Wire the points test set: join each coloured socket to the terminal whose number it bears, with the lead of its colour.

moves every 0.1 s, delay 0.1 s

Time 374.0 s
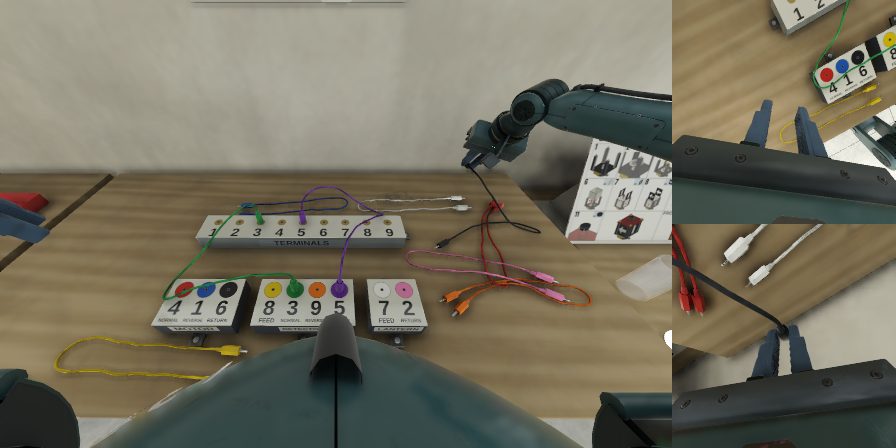C546 R585579382498589546407481531014e613526287 L396558303523594526575500434029e365545227 E500546

R453482479484503512500e485487511
R453483479484503511500e483490514
R452486479484504511500e482493515
R452489480484504510500e481494514
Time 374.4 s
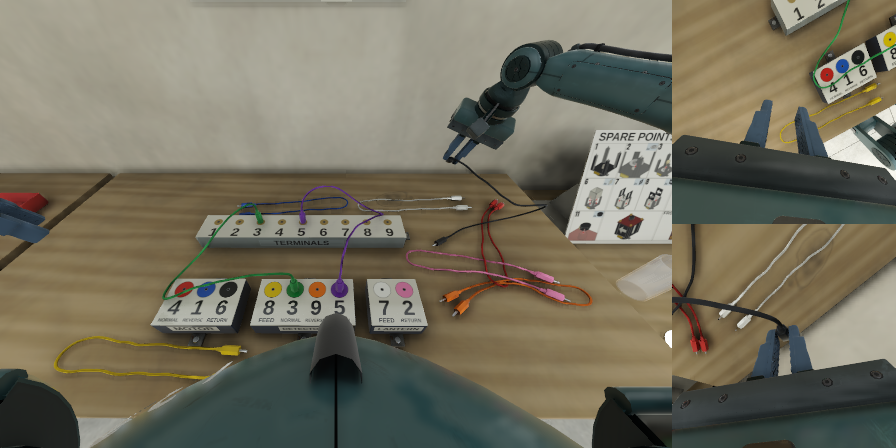C546 R565572373484595525412475540014e606521292 L396558303523594526575500434029e365545227 E500546

R451492480484504510500e480496515
R450494480484503509500e478498516
R450496481483503509500e476500516
R450498481483503508500
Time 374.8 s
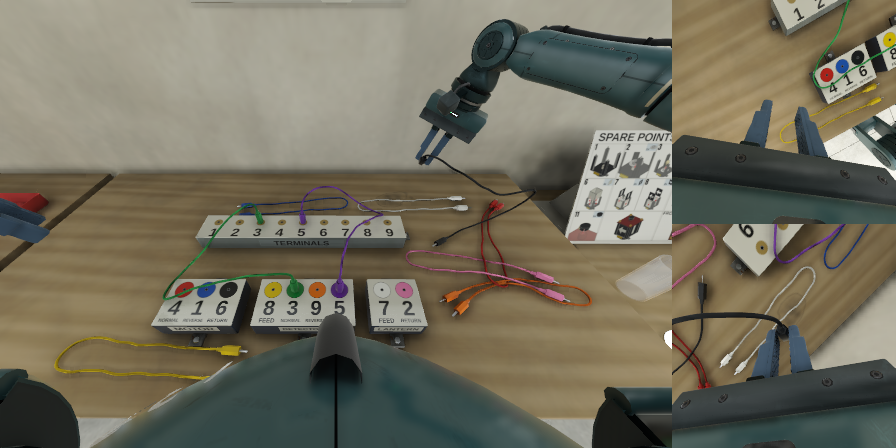C546 R544568364472596504418474551014e597520298 L396558303523594526575500434029e365545227 E500546

R450500481483504508500
R449502481483504507500
R450505482482503507500e470509516
R450507483482503507500e468511516
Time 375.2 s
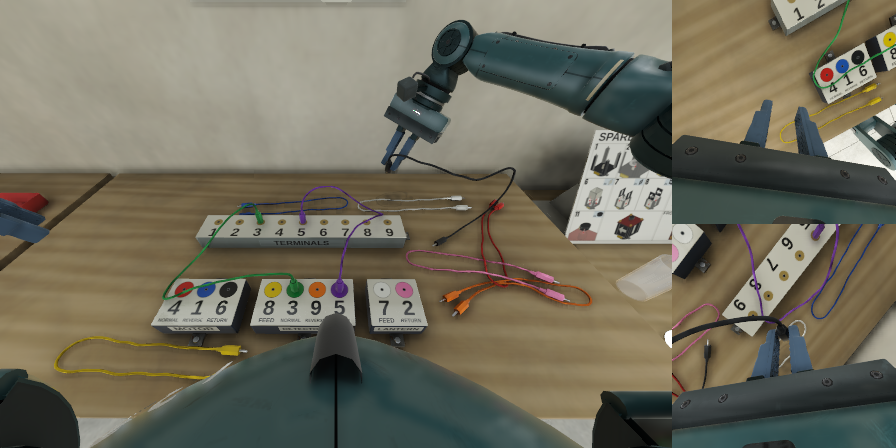C546 R523568356462591482424480562014e585523305 L396558303523594526575500434029e365545227 E500546

R451511484482503506500e468514513
R451515483482502505500e466519512
R454522485482502505500e464523511
R459528487483502505500
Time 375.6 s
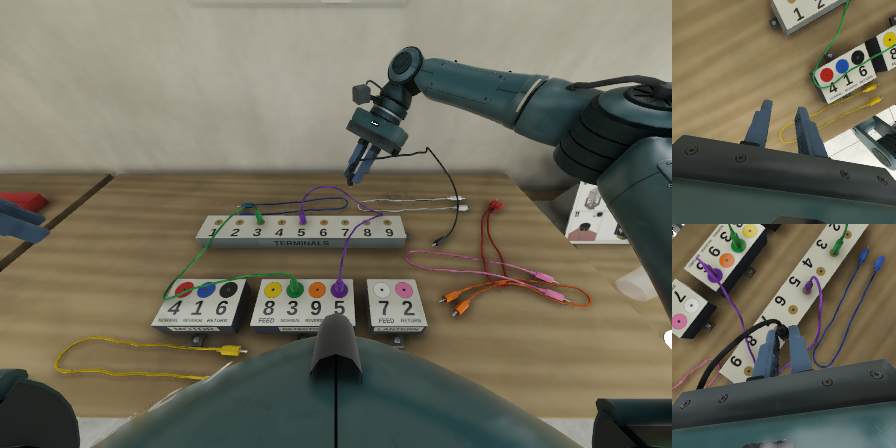C546 R502574349454580461428491568014e571531310 L396558303523594526575500434029e365545227 E500546

R473529492488502503500
R486524496494501502500
R495514499498501501500
hold
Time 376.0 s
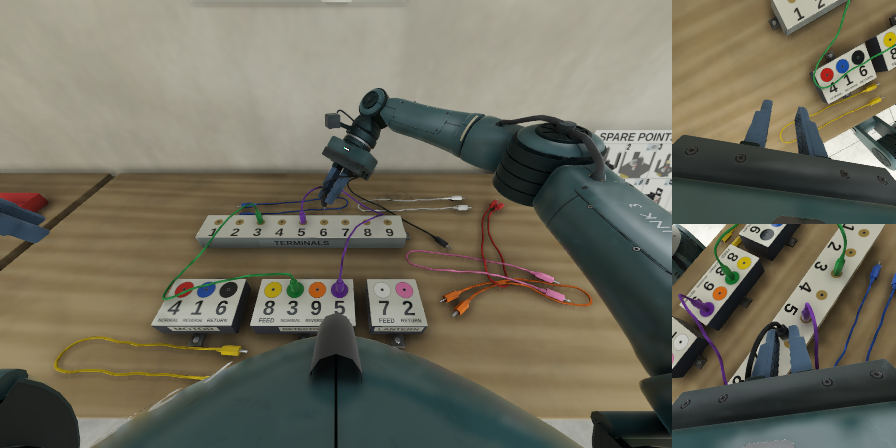C546 R492584345450571450429499571014e563539311 L396558303523594526575500434029e365545227 E500546

R500501500
hold
R501501500
R501508500
R501516500
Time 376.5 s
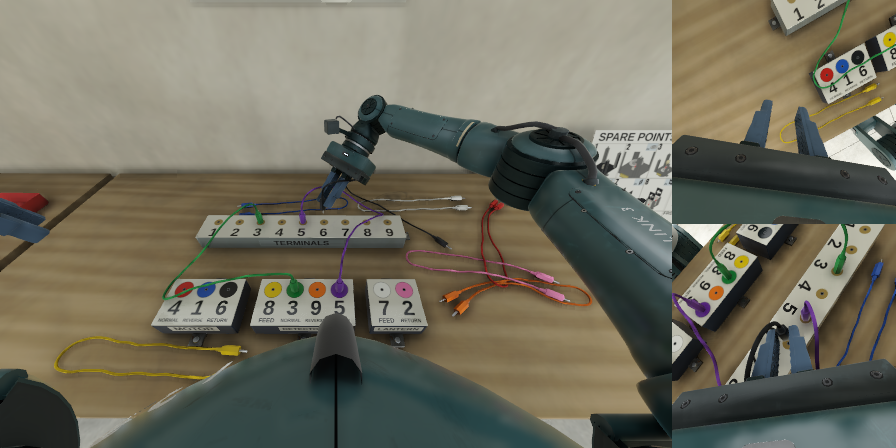C546 R492585345449571451430499571014e564539311 L396558303523594526575500434029e365545227 E500546

R501516500
R501511500
R500506500
R500502500
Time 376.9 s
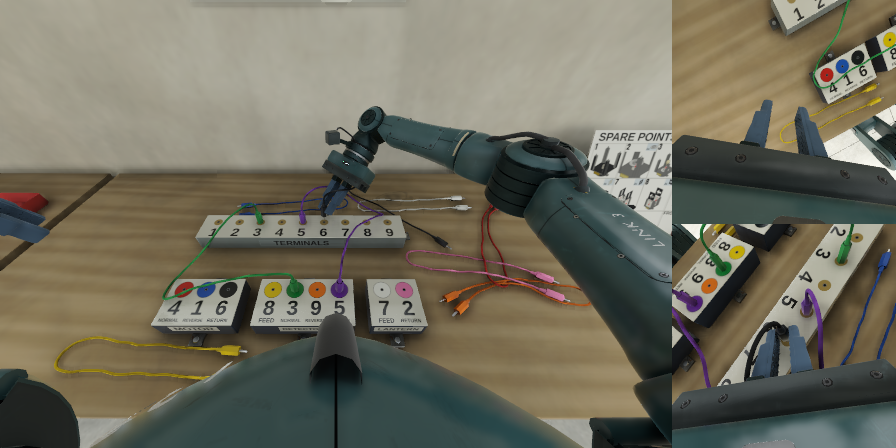C546 R493591345449571451430499571014e563543311 L396558303523594526575500434029e365545227 E500546

hold
hold
R500500500
R500502500
R500504500
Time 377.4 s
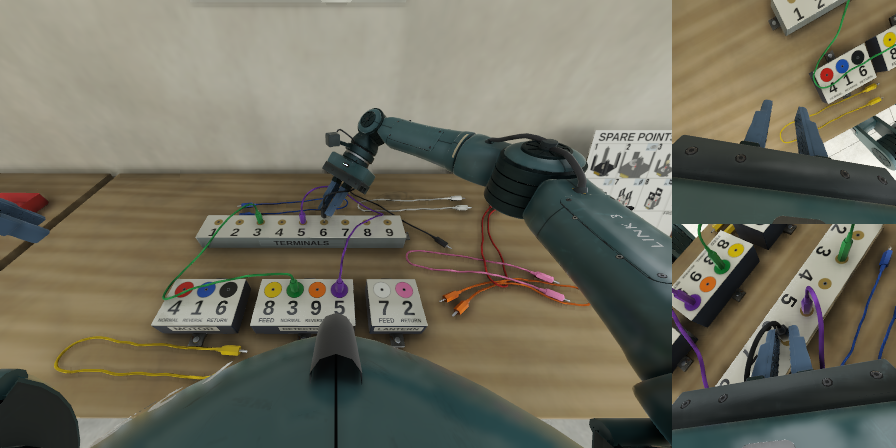C546 R493592345449571451430499571014e563543311 L396558303523594526575500434029e365545227 E500546

R499506500
R499508500
R500510500
hold
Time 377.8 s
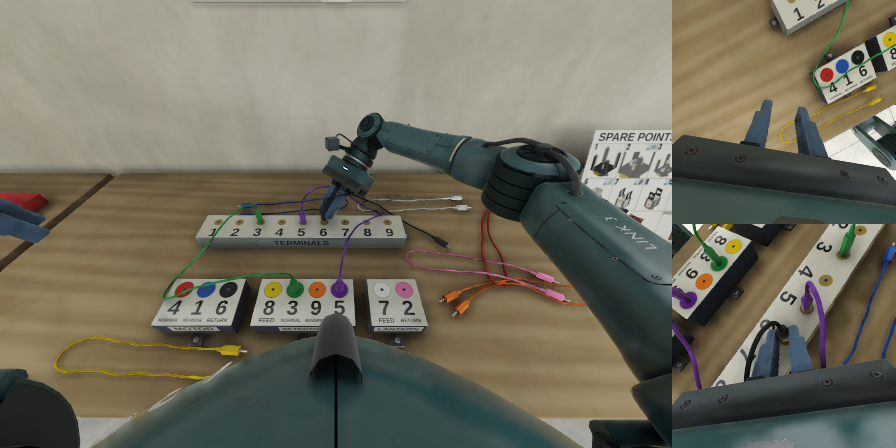C546 R492594345449570450430499571014e563545311 L396558303523594526575500434029e365545227 E500546

R500505500
R500503500500500499500
hold
R500504500e498497501
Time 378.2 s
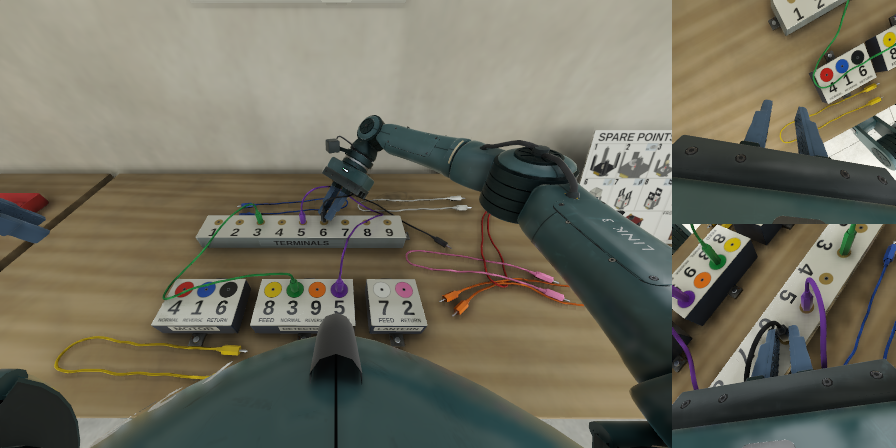C546 R492595345449570450430499571014e563545311 L396558303523594526575500434029e365545227 E500546

R501507500
R501510500
R501513500
R500514500
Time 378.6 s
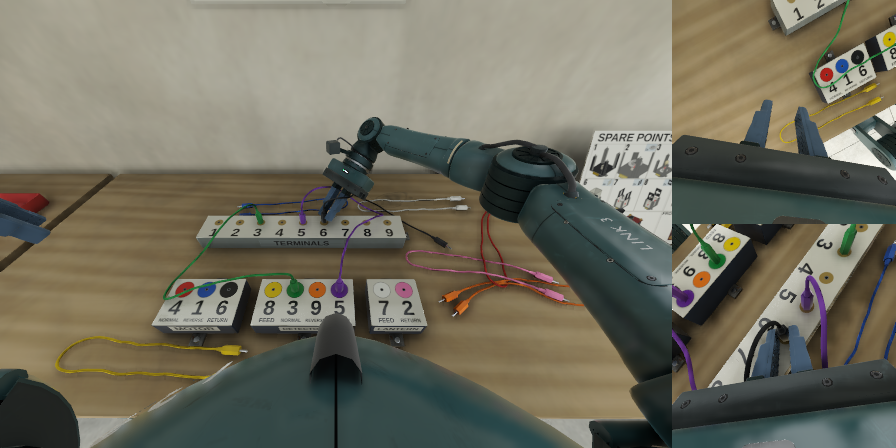C546 R492596346449570450430499571014e562545312 L396558303523594526575500434029e365545227 E500546

R501512500
hold
hold
R501505500
R501500500
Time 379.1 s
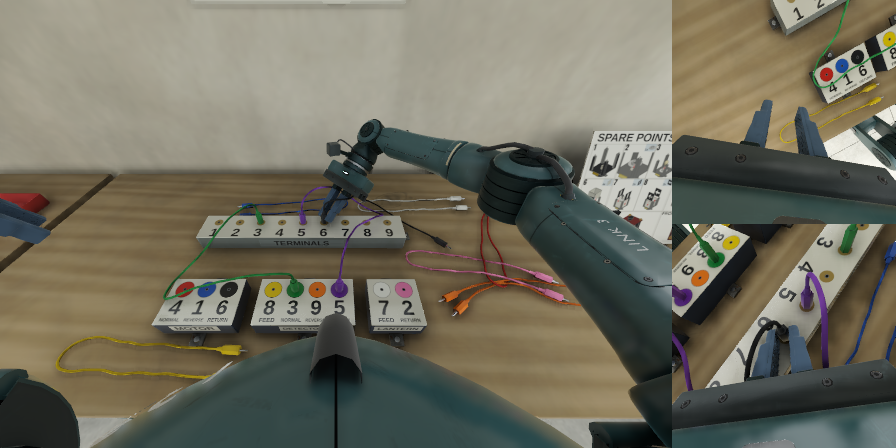C546 R492596346449570450430499571014e562546312 L396558303523594526575500434029e365545227 E500546

R501498500
hold
hold
hold
R501498500
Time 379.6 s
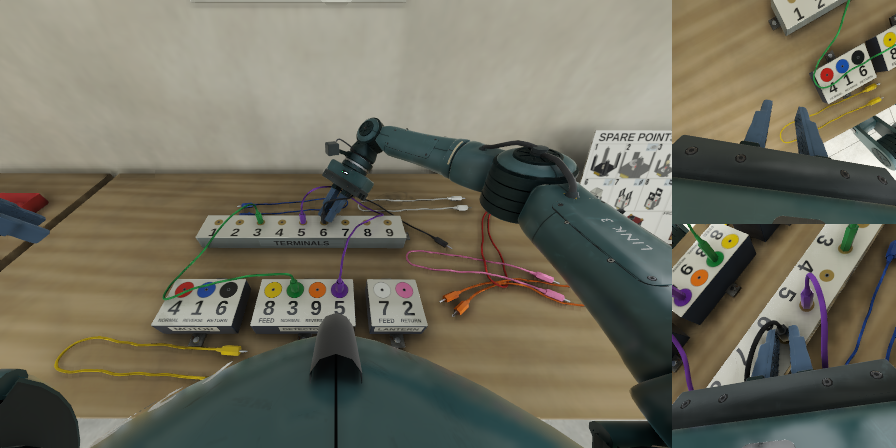C546 R492596345450571451430499571014e563545311 L396558302523594526575500434029e365545227 E500546

R501498500500500500516
hold
hold
hold
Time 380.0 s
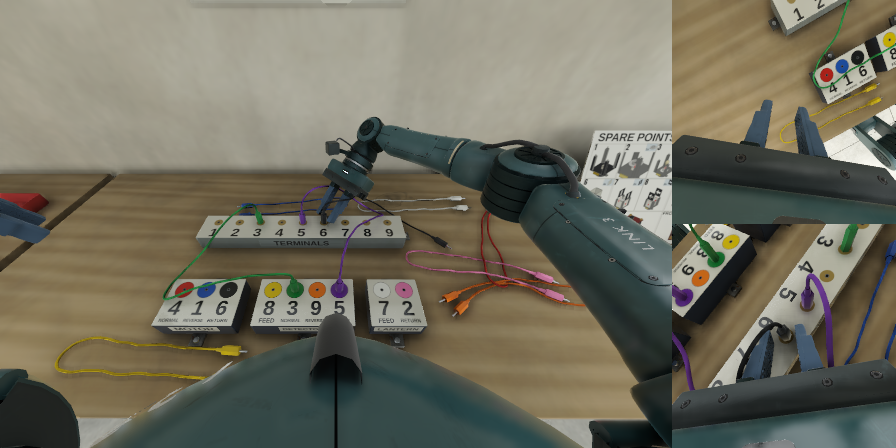C546 R492596345450571451430499571030e563545311 L396558303523594526575500434029e365545227 E500546

R501498501
R504490503
R509481506499500499500
R513475508498502493500
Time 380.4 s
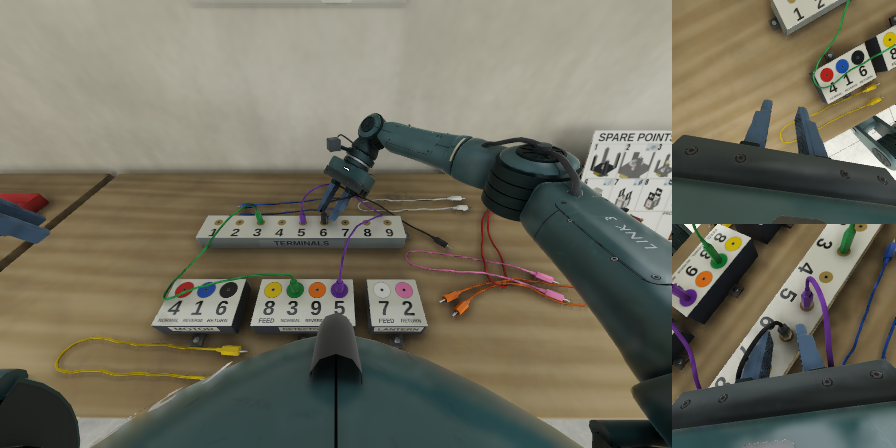C546 R494592347450571450430500571030e563543311 L396558303523594526575500434029e365545227 E500546

R515475508497503487500
R515477506496504484500
R515479504496505483500
R517481503497506482500
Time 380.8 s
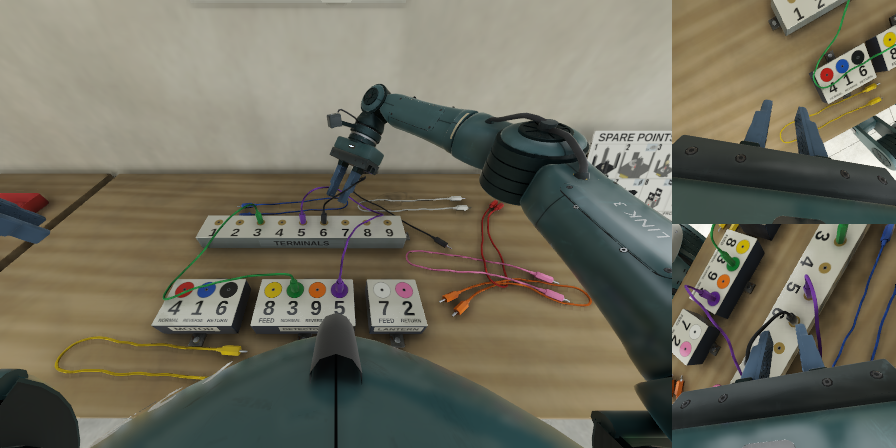C546 R500583349461577449435516574030e559537312 L396558303523594526575500434029e365545227 E500546

R518482503497506482500e486480498
R520483502497506482500
R520484501498506482500
R522486500499506482500
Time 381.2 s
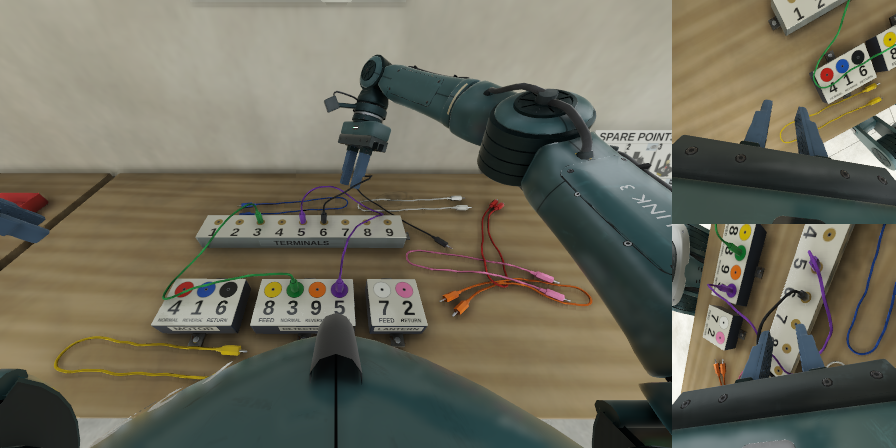C546 R509574350480584449450536579030e554528311 L396558303523594526575500434029e365545227 E500546

R523487499500506482500
R524489498501506482500
R524491497501506482500
R524494497501506483500
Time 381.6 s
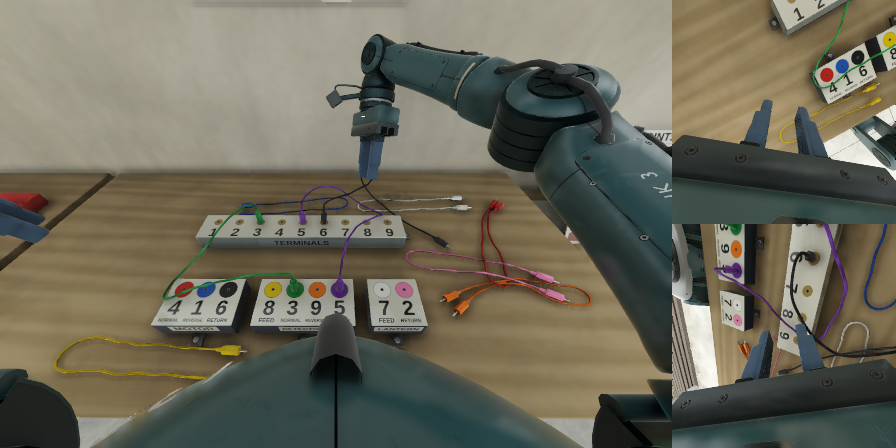C546 R517570350496587451466545583030e554524310 L396558303523594526575500434029e365545227 E500546

R524496496502507483500
R525497495503507483500
R526499495503507483500e511486496
R526501495504507483500
